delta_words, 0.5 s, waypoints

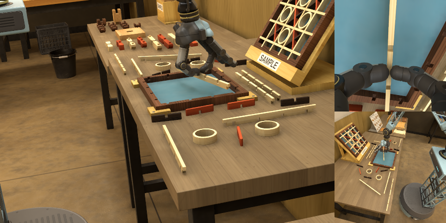R 67 438 1571, 11 99 6, 87 -13 47, 1, tips 0 -14 158, 30 110 169, 0 10 160, -30 110 169. Camera 508, -3 34 94, 100 9 0

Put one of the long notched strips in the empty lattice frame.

R left 6 down 21 away 42 cw 15 close 1t500503498i500506495m500497498r500506495
